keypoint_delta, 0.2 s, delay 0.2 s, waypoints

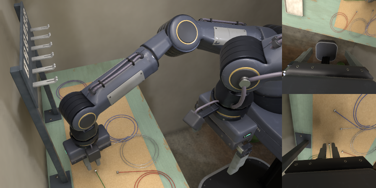R -140 633 371, 0 100 0, 85 0 53, 17. L 158 457 309, 0 100 0, -46 0 89, 110. Camera 671, 0 69 72, 100 0 0

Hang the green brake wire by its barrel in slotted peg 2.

R502503500499499500499499500 L500500500500500501500500501
